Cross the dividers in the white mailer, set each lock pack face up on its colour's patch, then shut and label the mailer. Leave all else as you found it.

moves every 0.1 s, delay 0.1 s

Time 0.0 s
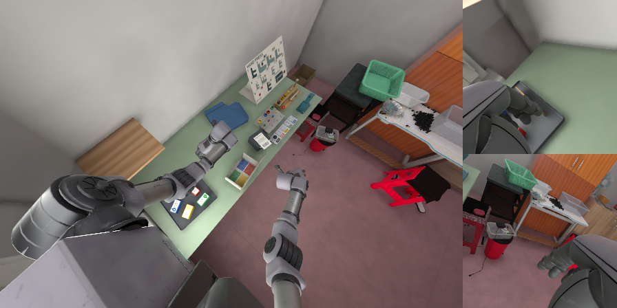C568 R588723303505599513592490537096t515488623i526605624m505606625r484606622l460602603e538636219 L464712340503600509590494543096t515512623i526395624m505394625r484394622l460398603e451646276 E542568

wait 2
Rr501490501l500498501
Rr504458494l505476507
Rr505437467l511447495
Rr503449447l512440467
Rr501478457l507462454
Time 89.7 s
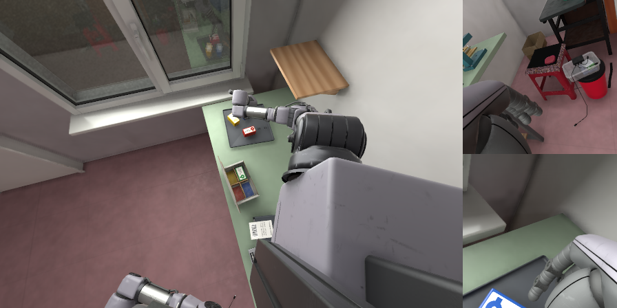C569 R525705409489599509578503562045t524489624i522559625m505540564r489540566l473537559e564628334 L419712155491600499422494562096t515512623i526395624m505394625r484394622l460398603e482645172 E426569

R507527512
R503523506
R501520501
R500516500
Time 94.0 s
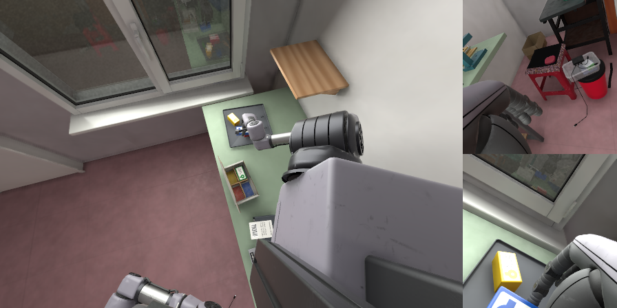C569 R518695366490599514489485598036t523494624i521550622m505540564r489540566l473537559e599619317 L419712155491600499422494562096t515512623i526395624m505394625r484394622l460398603e482645172 E426569

R495499445500467497500
R495500444499467497500
R496500444499467497500
R497501446498467497500
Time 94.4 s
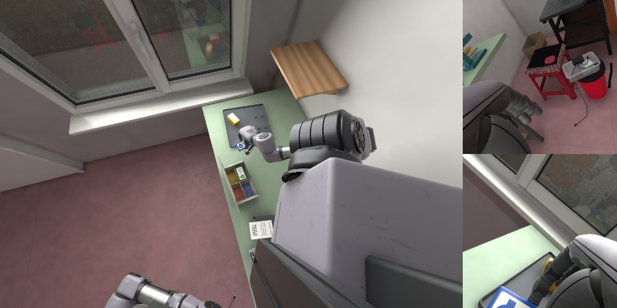C569 R515695342490599509445486582036t523494624i521550622m505540564r489540566l473537559e607618303 L419712155491600499422494562096t515512623i526395624m505394625r484394622l460398603e482645172 E426569

R498502448497468498500
R499502451497469498500
R499502454497470498500
R500502454496470497500
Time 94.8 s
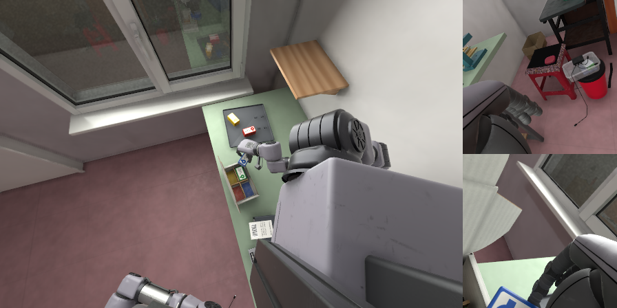C569 R514695318492600502411492545036t523494624i521550622m505540564r489540566l473537559e612617285 L419712155491600499422494562096t515512623i526395624m505394625r484394622l460398603e482645172 E426569

R500503453496470497500
R500504450495468496500
R500504450495468495500
R501504449494468494500
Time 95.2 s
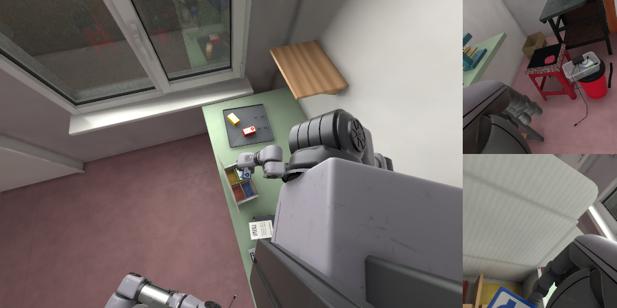C569 R515697300497600495400497509036t523494624i521550622m505540564r489540566l473537559e611618277 L419712155491600499422494562096t515512623i526395624m505394625r484394622l460398603e482645172 E426569

R501504455495472495500
R501504464496477495500
R500502478497485497500
R499501490
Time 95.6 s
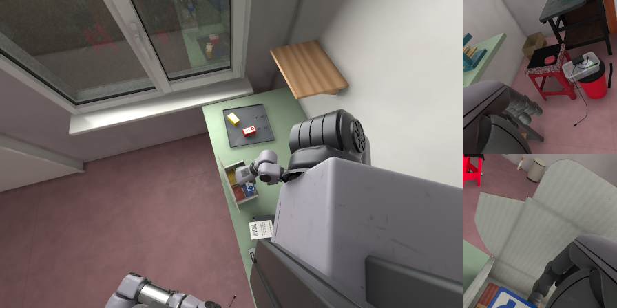C569 R516698280509599491406505467036t523494624i521550622m505540564r489540566l473537559e604625265 L419712155491600499422494562096t515512623i526395624m505394625r484394622l460398603e483645172 E426569

hold
R500501500499500499500
R500500500
hold
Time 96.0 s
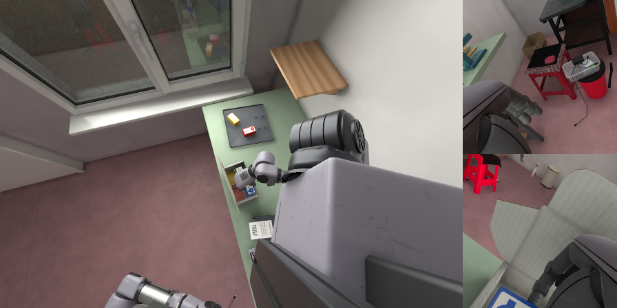C569 R516698279509599489407505464036t523494624i521550622m505540564r489540566l473537559e603625265 L419712155491600499422494562096t515512623i526395624m505394625r484394622l460398603e482645172 E426569

hold
R500505500501500498500
R500511501502501494500
R499517500503501491500
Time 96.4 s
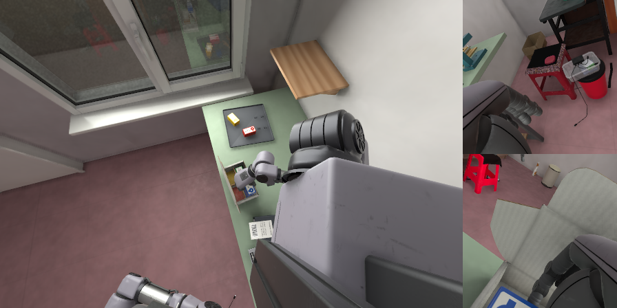C569 R516700279512599490407508464036t523494624i521550622m505540564r489540566l473537559e601627263 L419712155491600499422494562096t515512623i526395624m505394625r484394622l460398603e482645172 E426569

R499520500504500490500
R498520499504500490500
R498518500504500491500
R499517500503500494500
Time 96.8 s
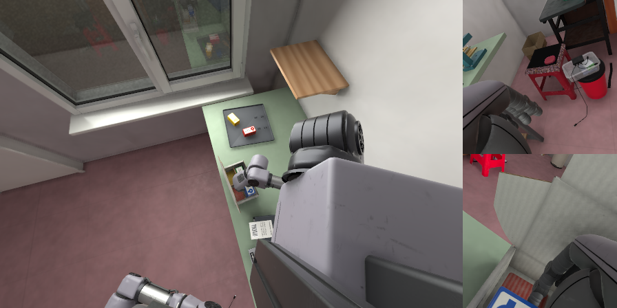C569 R516707280524597494409520465036t523494624i521550622m505540564r489540566l473537559e594631258 L419712155491600499422494562096t515512623i526395624m505394625r484394622l460398603e482645172 E426569

R500515500
R501512500500500500500
R500507500499500503500
R500504500498500505500
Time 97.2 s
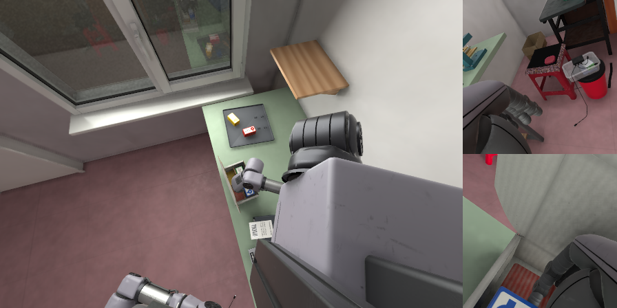C569 R516714279528596496410525466036t523494624i521550622m505540564r489540566l473537559e590634257 L419712155491600499422494562096t515512623i526395624m505394625r484394622l460398603e482645172 E426569

R501503500498500506500
R501502501498500506500
R500502500498500506500
R500502501498500505500
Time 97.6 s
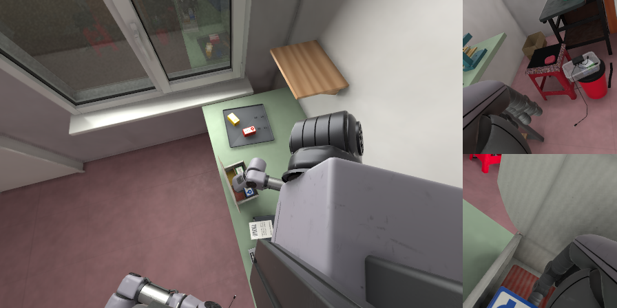C569 R516715280520598493408517465036t523494624i521550622m505540564r489540566l473537559e594632261 L419712155491600499422494562096t515512623i526395624m505394625r484394622l460398603e482645172 E426569

R501502501497500505500
R501501502498500505500
R501501502498500505500
R501501501498500504500
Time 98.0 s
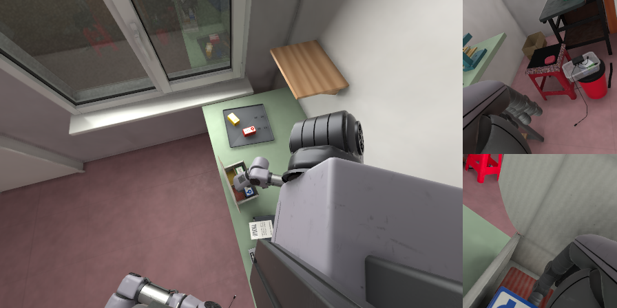C569 R516716280514599491407510464036t523494624i521550622m505540564r489540566l473537559e597631265 L419712155491600499422494562096t515512623i526395624m505394625r484394622l460398603e482645172 E426569

hold
hold
hold
hold
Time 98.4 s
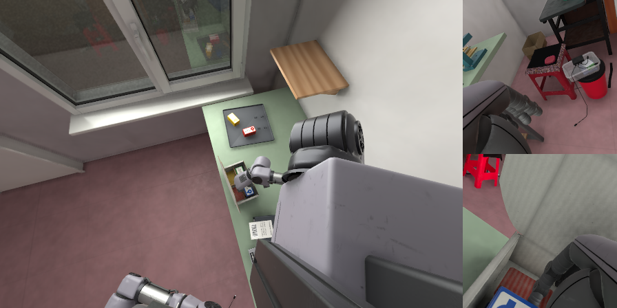C569 R516716280510599489407506464036t523494624i521550622m505540564r489540566l473537559e598630267 L419712155491600499422494562096t515512623i526395624m505394625r484394622l460398603e482645172 E426569

Rt501499500i500497499
Rt502495499i500504502
Rt503499500
Rt503502501i500505503
Rt502503501i500503502
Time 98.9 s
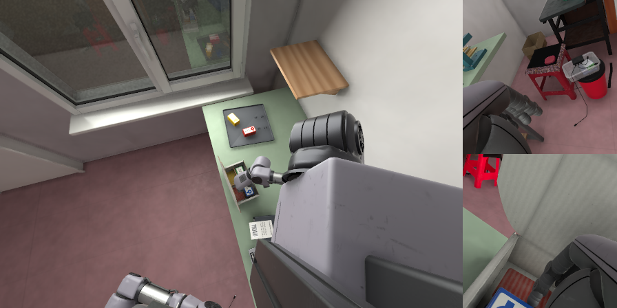C569 R516716280510599489407506464040t525492624i521553623m505540564r489540566l473537559e598630267 L419712155491600499422494562096t515512623i526395624m505394625r484394622l460398603e482645172 E426569

Rt499500500i500501501
Rt498498500
Ri500499500
hold
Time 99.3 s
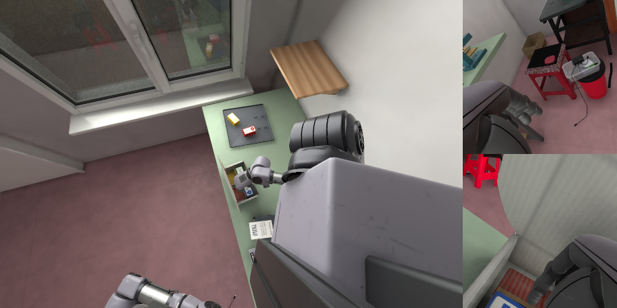C569 R516716280510599489407506464041t525492625i521555625m505540564r489540566l473537559e598630267 L419712155491600499422494562096t515512623i526395624m505394625r484394622l460398603e482645172 E426569

Rt498499499
Rt499498499
Rt499499500
Rt500499500
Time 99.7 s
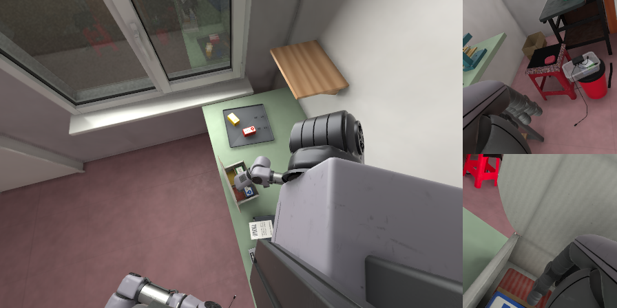C569 R516716280510599489407506464041t524491624i521554625m505540564r489540566l473537559e598630267 L419712155491600499422494562096t515512623i526395624m505394625r484394622l460398603e482645172 E426569

R500499500t501500500
R500493500t501499500
R500485500
R500477500
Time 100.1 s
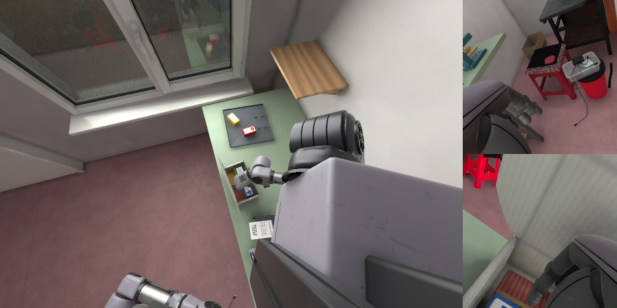C569 R516713280510599489407506464041t525491624i521554625m505540564r489540566l473537559e599629267 L419712155491600499422494562096t515512623i526395624m505394625r484394622l460398603e482645172 E426569

R500470501501499500500t499500500
R501466507503496501500
R502467515506493503500
R503478530511486506500
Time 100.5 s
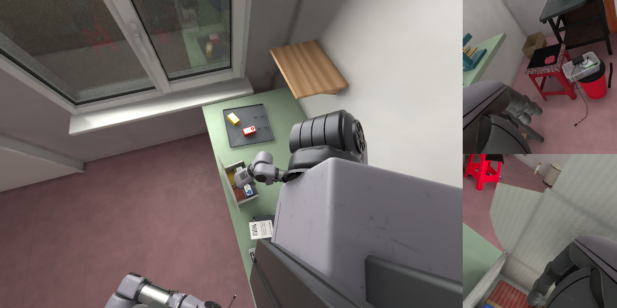C569 R516699283509599495409506460041t524491624i521554625m505540564r489540566l473537559e604625270 L419712155491600499422494562096t515512623i526395624m505394625r484394622l460398603e482645172 E426569

R504493541514480509500
R505499549515476510500
R506501551513476509500
R504501551510476506500
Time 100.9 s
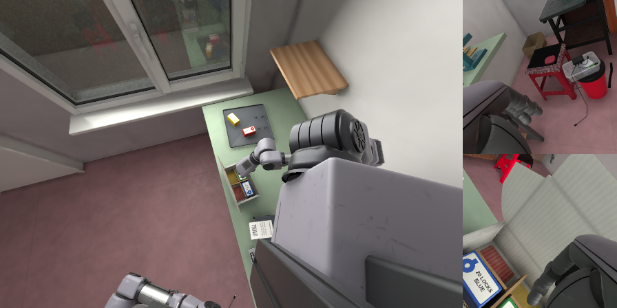C569 R518697303494599515426506433041t524491624i521554625m505540564r489540566l473537559e609614304 L419712155491600499422494562096t515512623i526395624m505394625r484394622l460398603e482645172 E426569

R504501552509476502500
R504501553508476499500
R504501553506476496500
R503501553505477494500
